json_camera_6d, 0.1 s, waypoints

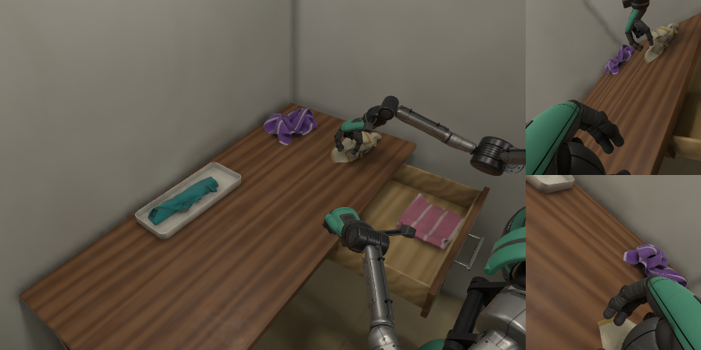R 296 -91 1443, -1 77 64, -81 -38 44, 34, tips 15 23 125, 24 71 126, 6 71 126, -10 41 66, -21 39 60. L 203 154 1050, -3 56 83, 17 82 -54, 26, tips 15 -26 125, 24 -67 125, 6 -67 125, -10 -40 66, -21 -39 60. Base. Camera 1708, -4 -78 -62
{"right": {"position": [0.296, -0.091, 1.443], "rotation": [-0.582, 0.519, -0.627, -0.814, -0.376, 0.444], "gripper": 0.034, "thumb": [0.015, 0.023, 0.125], "index": [0.024, 0.071, 0.126], "middle": [0.006, 0.071, 0.126], "ring": [-0.010, 0.041, 0.066], "little": [-0.021, 0.039, 0.060]}, "left": {"position": [0.203, 0.154, 1.050], "rotation": [0.985, -0.124, 0.122, 0.171, 0.821, -0.545], "gripper": 0.026, "thumb": [0.015, -0.026, 0.125], "index": [0.024, -0.067, 0.125], "middle": [0.006, -0.067, 0.125], "ring": [-0.010, -0.040, 0.066], "little": [-0.021, -0.039, 0.060]}, "base": [0.000, 0.000, 0.000]}

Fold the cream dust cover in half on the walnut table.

{"right": {"position": [0.290, -0.099, 1.508], "rotation": [-0.687, 0.473, -0.551, -0.726, -0.414, 0.550], "gripper": 0.033, "thumb": [0.015, 0.022, 0.125], "index": [0.024, 0.071, 0.126], "middle": [0.006, 0.072, 0.126], "ring": [-0.010, 0.041, 0.065], "little": [-0.021, 0.039, 0.060]}, "left": {"position": [0.204, 0.154, 1.051], "rotation": [0.985, -0.125, 0.121, 0.171, 0.821, -0.545], "gripper": 0.026, "thumb": [0.015, -0.025, 0.125], "index": [0.024, -0.067, 0.125], "middle": [0.006, -0.068, 0.125], "ring": [-0.010, -0.040, 0.066], "little": [-0.021, -0.039, 0.060]}, "base": [0.000, 0.000, 0.001]}
